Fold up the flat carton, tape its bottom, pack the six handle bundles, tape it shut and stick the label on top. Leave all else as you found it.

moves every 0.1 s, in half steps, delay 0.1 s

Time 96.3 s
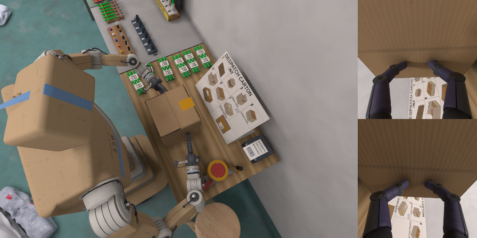C569 R519744319491499600496400499033t500473645i500523644e483726216 L496744371568500427503600502045t500531646i500470647e397717409

R494478505479500552500 L500478487475500550500
R495482507479498552500e511500514 L500482487475500550500
R494490505479498552500i500506502 L500488487475500550500t500499500
R494498505479498552500 L500496487476500552500i500498500
R494506505477498553500 L500504487476500552500t500499500
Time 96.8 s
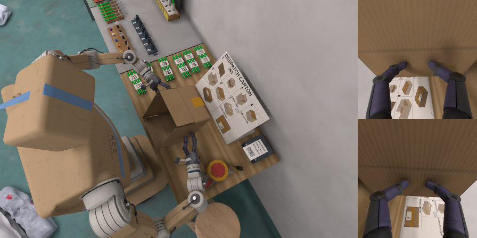C569 R519742319489516598541411519034t500473645i500524644e483726217 L495743370567516428459589482045t500531646i500470647e394717410

R495516507477498553500 L500514487474498552500
R496524506478498551500 L501522488473498551500
R495530504478498551500e544480523 L503528488475500550500
R494538505477498553500e549474523 L504538489475500550500
R494546505477498553500e551472527 L503544488475498550500
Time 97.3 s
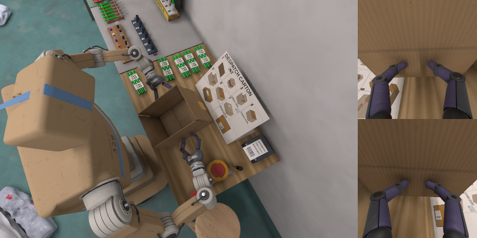C569 R519748318477529593575444535035t500473645i500524645e492723221 L494748370557529423424555465045t500531646i500469646e403714410

R495550507477498549500e550470536 L503548488477498549500
R495552507480500545500e549470545 L505550487478500546500i500499501
R495546507482500537500e542472551 L506546488481500538500e601452474
R494538510487500528500e537474553 L506538490487500528500i500500501e587460465
R492530511490500520500e529478550 L505530493492498520500e566476462
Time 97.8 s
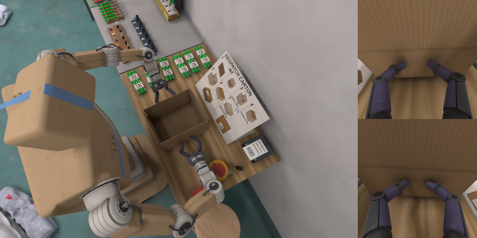C569 R519762318463534587590488543035t500473645i500525645e504715229 L494762369544533417410512458045t500531646i500469646e423706407

R493520508493500512500e521482543 L504518494495498513500t500500501e543490466
R492510506e512490530 L502508490498500505500
Re506496517
hold
Lt500501500
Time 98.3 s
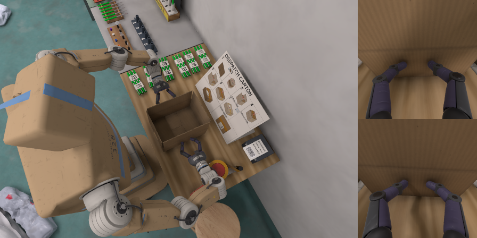C569 R519767318460534585590499543037t500472645i500526645e508711236 L495767370540534415410500457044t500530646i500469647e432702402

R492498506t500497501 L501498493t500507500i500495500
R496490500493498499500t500496501i500504502 L500492500506498504500t500512500i500489500
R500484491487500495500t500495501i500505502 L496486511513498505500t500514500i500487500e505488506
R503480483486500494500i500505501 L489480514516500506500t500511500i500488500e509486505
R507478477485500492500e505490464 L485476510515502508500t500501500i500497500e491496513
R504474476488486484500t500499500e523470478 L471476518519514502500t500497500i500502500
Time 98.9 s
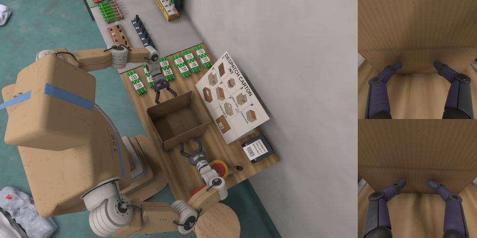C569 R520765316461542582590500543046t500468646i500531647e507712231 L495766372540542418410501456069t500544646i500458647e433701403

R499468474493464472500e547440502 L448482539526532490500t500496500
R496466473500446462500e561418520 L433488546529548482500e502454532
R495464471504438458500e561408530 L431488546530556479500e501446535
R493464468507434459500e550410536 L429490541527558478500t500499500i500501500e497446535
R492464470510434462500e540416541 L430492538524558475500e495448531
